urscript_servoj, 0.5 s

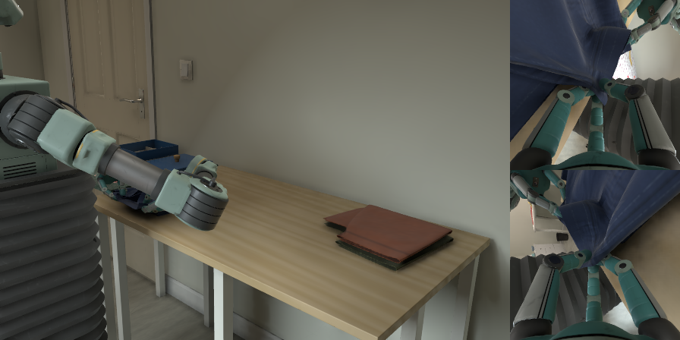R joints 50 48 -66 109 -89 67 -66, 391 -66 41, -19 80 -57, -10 -59 -80, 2, tips 0 -14 146, 1 4 147, -8 2 148. L joints 45 50 -61 108 -87 70 -76, 391 86 40, -18 -82 -54, 6 -55 83, 4, tips 0 16 148, 1 -5 146, -10 -1 150. Torso joints 325. Base. Camera -354 -1181 519, 71 65 -27, 68 -73 1
servoj([0.8679, 0.8331, -1.1534, 1.9019, -1.5563, 1.1734, -1.1594]) # right
rq_move(252) # right
set_thumb([0.000, -0.014, 0.146]) # right
set_index([0.001, 0.004, 0.147]) # right
set_middle([-0.008, 0.002, 0.148]) # right
servoj([0.7862, 0.8646, -1.0626, 1.8768, -1.5196, 1.2194, -1.3198]) # left
rq_move(247) # left
set_thumb([0.000, 0.016, 0.148]) # left
set_index([0.001, -0.005, 0.146]) # left
set_middle([-0.010, -0.001, 0.150]) # left
set_torso([0.325])
set_base([0.000, 0.000, 0.0000])

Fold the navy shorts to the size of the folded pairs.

servoj([0.8686, 0.8352, -1.1531, 1.9021, -1.5566, 1.1747, -1.1606]) # right
rq_move(182) # right
set_thumb([0.000, 0.013, 0.127]) # right
set_index([-0.031, -0.018, 0.112]) # right
set_middle([0.031, -0.018, 0.112]) # right
servoj([0.7590, 0.8923, -1.0428, 1.8610, -1.4775, 1.2248, -1.4126]) # left
rq_move(255) # left
set_thumb([0.000, 0.008, 0.145]) # left
set_index([-0.002, 0.001, 0.144]) # left
set_middle([0.004, 0.002, 0.143]) # left
